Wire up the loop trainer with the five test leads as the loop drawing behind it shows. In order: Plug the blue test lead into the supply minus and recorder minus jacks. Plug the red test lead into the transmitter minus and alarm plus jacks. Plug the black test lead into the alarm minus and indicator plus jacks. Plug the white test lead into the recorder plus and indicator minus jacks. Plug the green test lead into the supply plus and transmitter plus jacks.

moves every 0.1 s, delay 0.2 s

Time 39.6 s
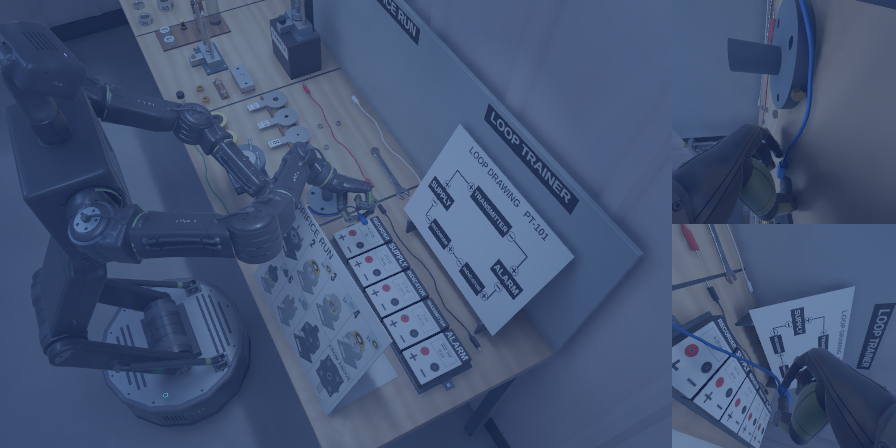C556 R517775440532572438589499545003t516532607i519556608m507545563r490543556l478542550e463711389 L459822509457571556424506435016t516475606i517431608m506456575r490460566l479461560e404763511

L498506503i501505500
L498506503i500505500
hold
Lt502498501i500504501
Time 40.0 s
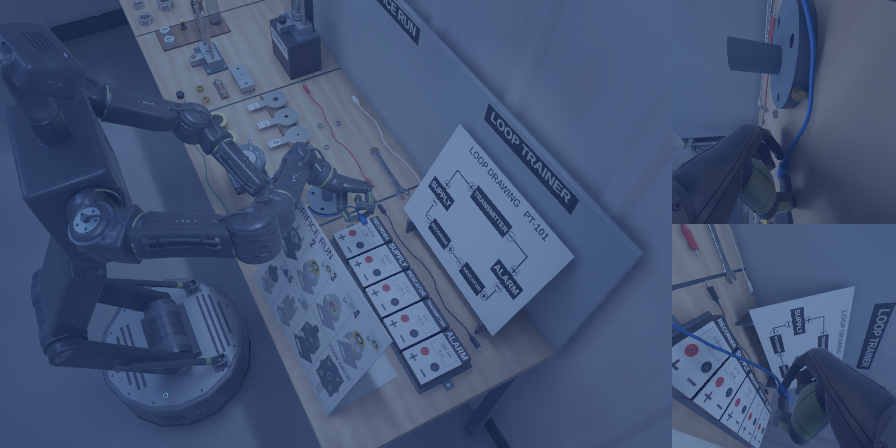C556 R517775440532572438589499545004t516532607i519556608m507545563r490543556l478542550e463711389 L459822510457571556424506435011t515472606i518436607m506456575r490460566l479461560e404763511

Lt502497501i500504501
L497505500499500501500t502496501i500504501
L496506500t502496501i500505501
Lt502496500i500500501
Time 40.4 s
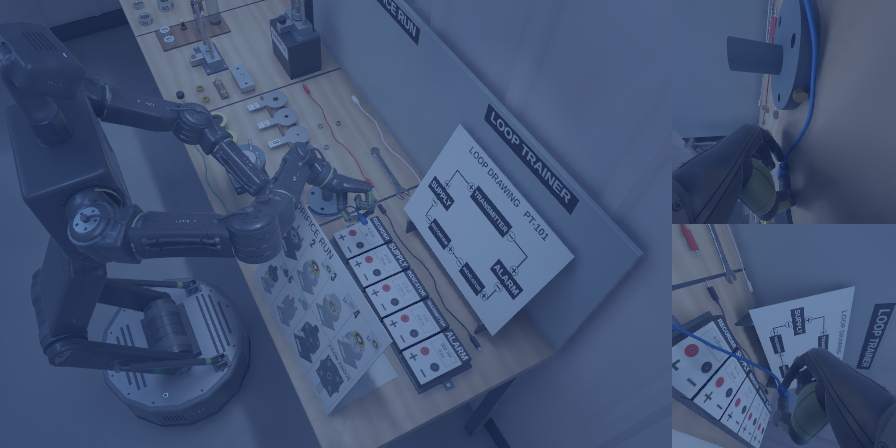C556 R517775440532572438589499545004t516532607i519556608m507545563r490543556l478542550e463711389 L459822510458571557424507435008t515470606i518438607m506456575r490460566l479461560e404763511

hold
hold
Lt503496498i501507498m500500498r500500498l500500499
Lt504489494i503514494m500500497r500500497l500500497
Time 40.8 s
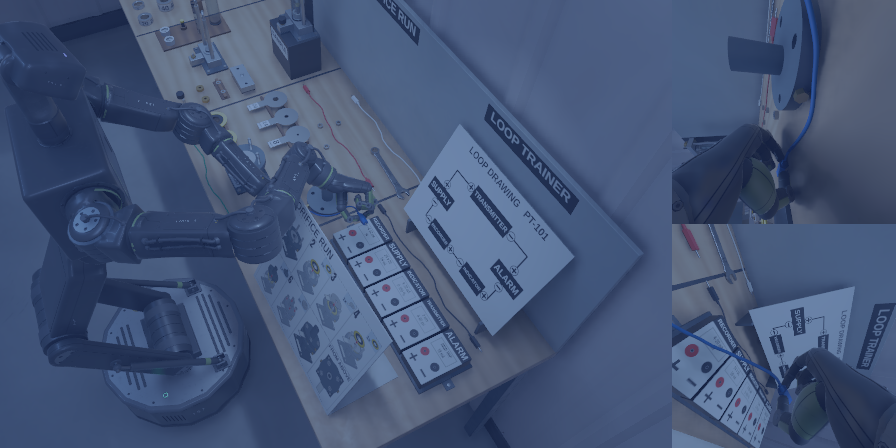C556 R517775440532572438589499545004t516532607i519556608m507545563r490543556l478542550e463711389 L459822510458571556424507435005t515467606i518438607m506456575r490460566l479461560e404763511

Lt504484491i504518490m500500497l501500497
Lm500500497r500500497
Lm500500497r500500497l501499497
Li503517492m500500497
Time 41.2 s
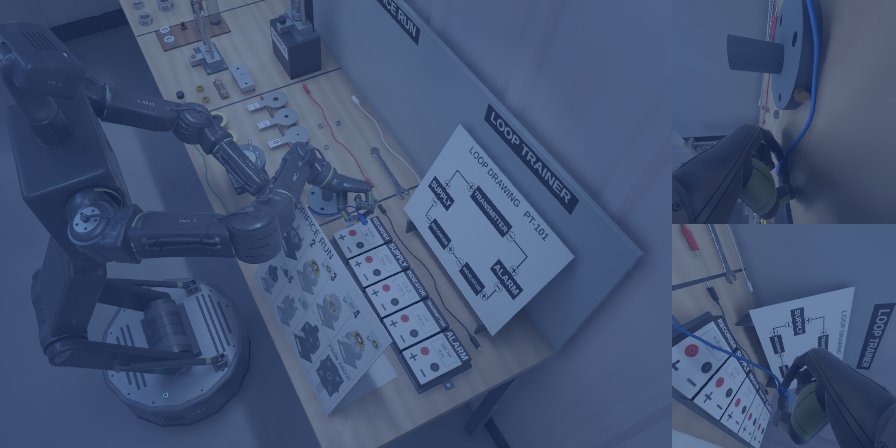C556 R517775440532572438589499545004t516532607i519556608m507545563r490543556l478542550e463711389 L459822511458571556425507435002t516465605i519440606m506456572r490460564l479461558e404763511

L496505499m500500497r500500497l500500498
Lm500500497r499500497l500500498
hold
Lt503485491m500500497r500499497l500499498
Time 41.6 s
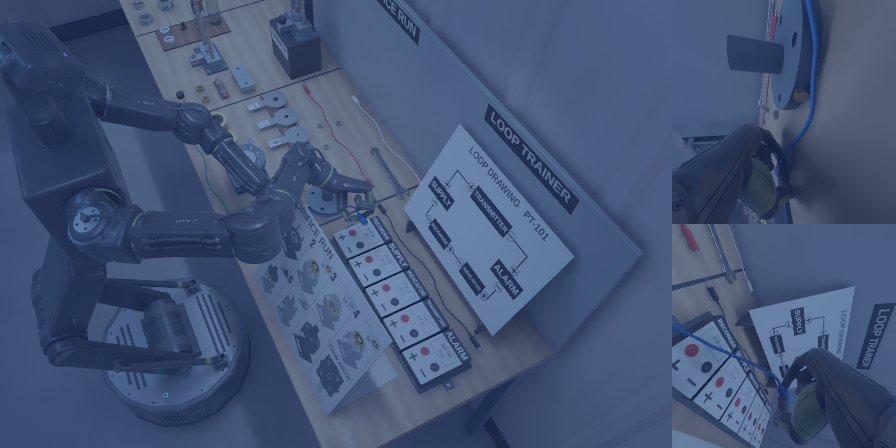C556 R517775440532572438589499545004t516532607i519556608m507545563r490543556l478542550e463711389 L459822511458571556425507435001t517464605i519440607m507456568r491460561l479460555e404763511

hold
hold
Rt501506496i502488492 L497504499t503480487i503522486m500499498r499499499l500499499
Ri502487491 L497500499500500501500t504479486i504523485
R499497500501500501500t500507495 L498497500t504478485r499499499l500499499
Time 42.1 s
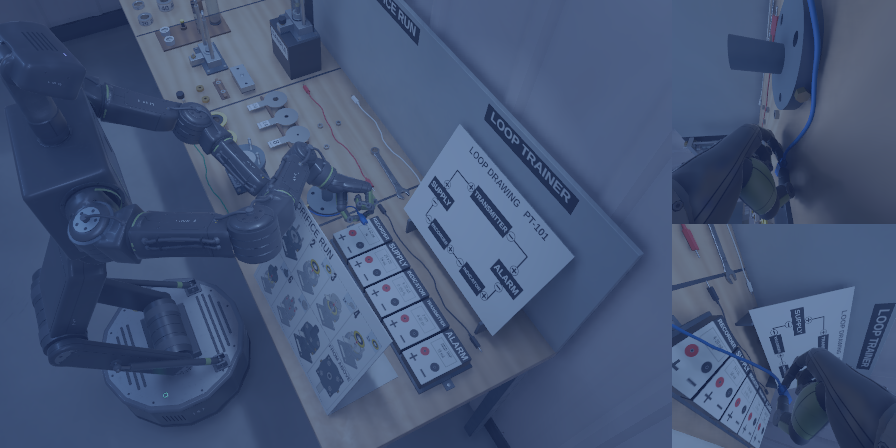C556 R517775440532572438589499545004t516532607i519556608m507545563r490543556l478542550e463711389 L459822511458571556425507435001t517464605i519440607m507456564r490459557l479459552e404763511

R498494500502499502500 L498495500500500500500i504523484r500498499
R497489501505498504500 L499491501t504479486i505522486
R496485501509498506500 L499489501500501499500t503483489i504518489m500499498r500499499l500500499
R496480501512498507500 L499483500498501499500t501487492i502514492r500499498l500499498
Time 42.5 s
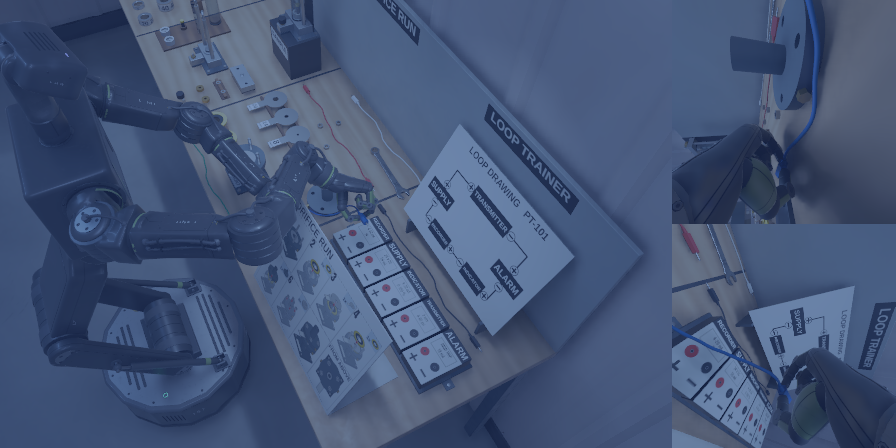C556 R517774440531574440589500546003t517533607i520556608m507545563r490543556l478542550e463711388 L459821510458571556425507435002t518464606i519441608m507455563r490457556l478458551e404763512

R496478501513498509500 L500476499497501498500t500489493i502511494r500499499l500500499
R497476501514497510500 L501470499495501497500
R497476501514497510500 L500468499493501497500m500500501r500500501
R496477502515497510500e493495482 L499469500490502496500
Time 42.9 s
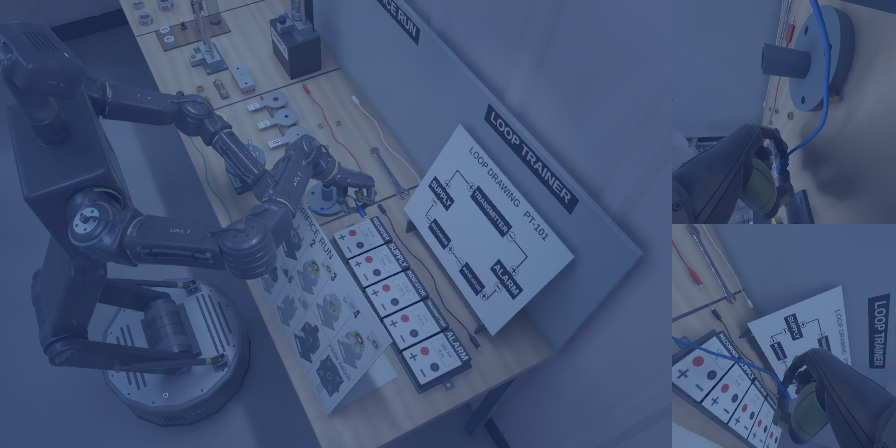C556 R516766441522586455588503548003t517533607i520556608m507545563r490543556l478542550e461709379 L460813510460574554424506436001t516464605i522442608m507454561r490456554l478458550e404760516

R495478502515497510500 L500472501488503494500e496488525
R493481502514497510500 L499475502486504493500t503487492i503513491m500501501l501500501e493490527
R491485503514497510500 L499477502484504492500t503489494i502511493e489493528
R489490504515497511500 L498479502484504492500
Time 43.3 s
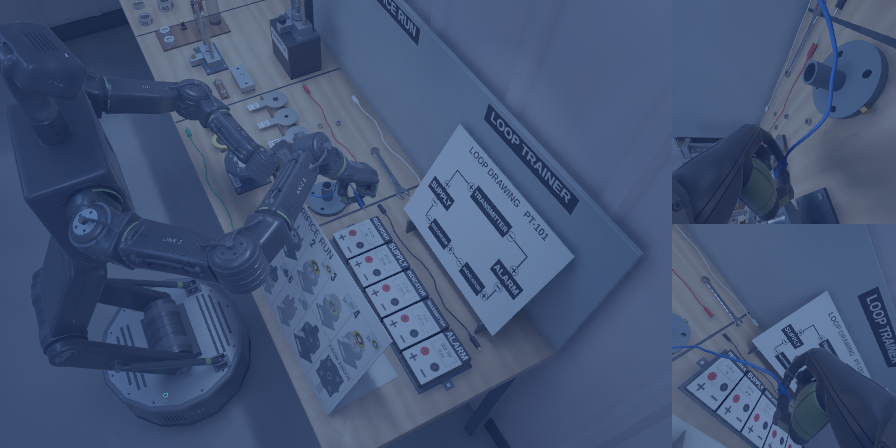C556 R514757442509597476585505553003t517533607i520556608m507545563r490543556l478542550e458707371 L461801510468584543422503438003t516465606i518441608m507454562r490456555l478458550e403755526

R488492505515497511500 L499478502484504492500i502510494
R487494505514497510500 L499479502483504492500
R486495505514497510500 L499480503483504492500
R485495506515497510500 L498480503483504492500
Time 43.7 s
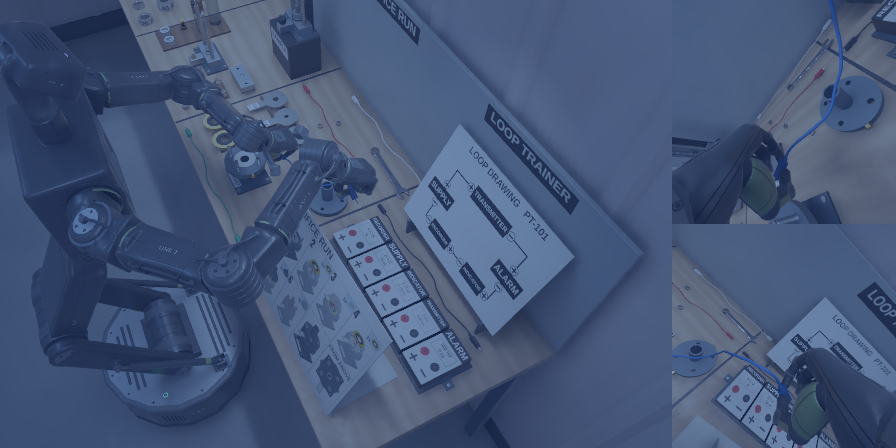C556 R509754445494600497581507558003t517533607i520556608m507545563r490543556l478542550e456709365 L461792509482595523418498443001t518465605i518442607m507455563r490456556l478458551e397753537

R485495506515497510500 L498480503484504492500
R486495506514497510500 L499480503484504492500
R486496506514497510500 L499480502483504492500
R486496506515498510500 L499480502483504492500
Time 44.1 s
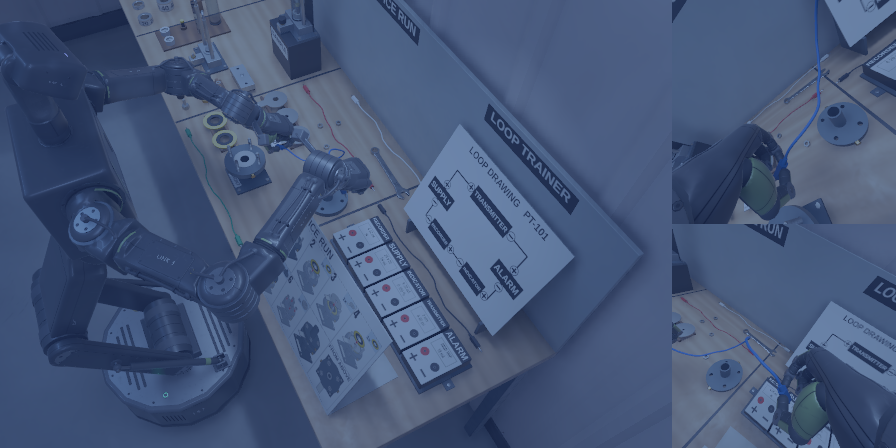C556 R503752448479596518578506563003t517533607i520556608m507545563r490543556l478542550e454713360 L461784509495600500414495449001t518465605i518442607m507455563r490456556l478458551e389754547

R486496505515497511500 L499481503484504492500e480503515
R486496505515497511500 L498481503484504492500e480503514
R486496506514497510500 L498481503483504492500e480505512
R487497506513497509500 L499482503483504492500t500490495
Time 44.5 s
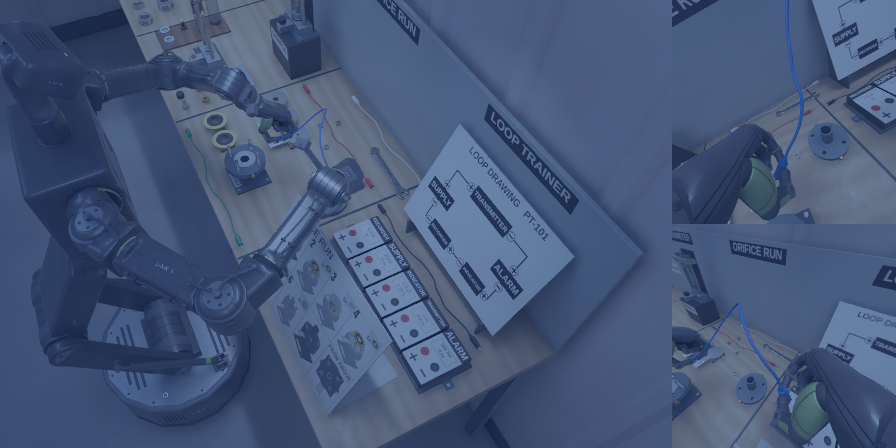C556 R496750451463585537574504567003t517533607i520556608m507545563r490543556l478542550e453718356 L462776509506597475410494456001t518465605i518442607m507455563r490456556l478458551e381756553

R488497506512498508500 L499481503483505491500
R491497504509499507500 L499482502483505491500
R493498502506499504500 L499482502484504492500
R496498502504499502500 L499483502485503493500
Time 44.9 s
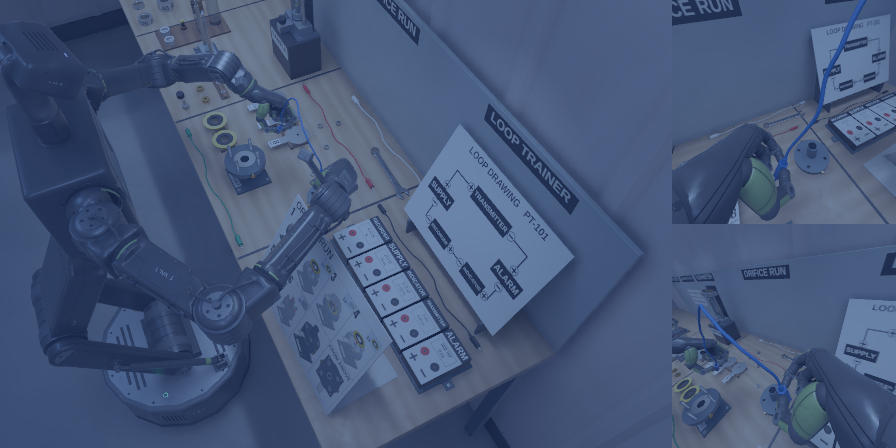C556 R491749454451571550572501570003t517533607i520556608m507545563r490543556l478542550e451723353 L462768509515586452407496464001t517465605i518442607m507455563r490456556l478458551e372758557

R497499501 L499485502486503493500
L500489502489503494500
L499492502493502496500
L499495501
